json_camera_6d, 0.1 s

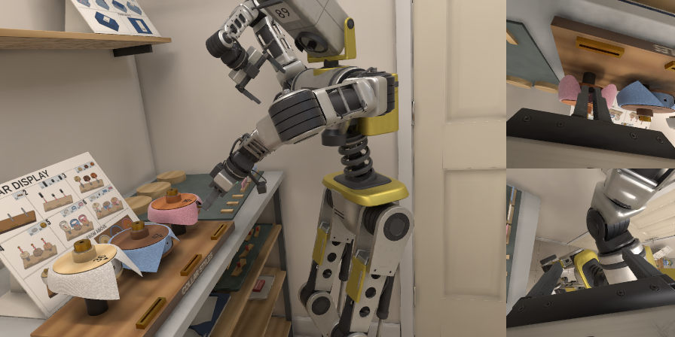R 50 -260 1237, 69 44 57, 63 -75 -19, 110. L -123 95 1067, -60 70 39, -28 27 -92, 10. Base. Camera 467, -11 -96 -26
{"right": {"position": [0.050, -0.260, 1.237], "rotation": [-0.347, -0.492, 0.798, 0.631, -0.752, -0.189], "gripper": 0.110}, "left": {"position": [-0.123, 0.095, 1.067], "rotation": [0.753, 0.657, -0.032, -0.276, 0.271, -0.922], "gripper": 0.010}, "base": [0.000, 0.000, 0.000]}

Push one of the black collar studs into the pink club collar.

{"right": {"position": [0.050, -0.260, 1.237], "rotation": [-0.347, -0.492, 0.798, 0.631, -0.752, -0.189], "gripper": 0.110}, "left": {"position": [-0.126, 0.095, 1.068], "rotation": [0.753, 0.658, -0.032, -0.276, 0.271, -0.922], "gripper": 0.000}, "base": [0.000, 0.000, 0.000]}
